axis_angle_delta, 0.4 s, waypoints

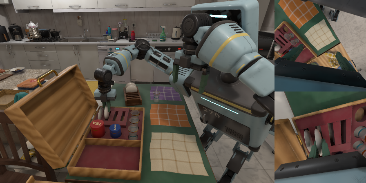R 540 -434 891, 1 0 -100, -76 65 -1, 12. L 361 -57 1137, 0 0 -100, 0 100 0, 110. Base. Camera 827 260 1386, -52 -72 -46, -81 59 -1

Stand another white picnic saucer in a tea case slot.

right position: 0.0 0.0 -2.1; gripper: 0.9
left position: 0.0 0.0 0.0
base: 0.0 0.1 0.0
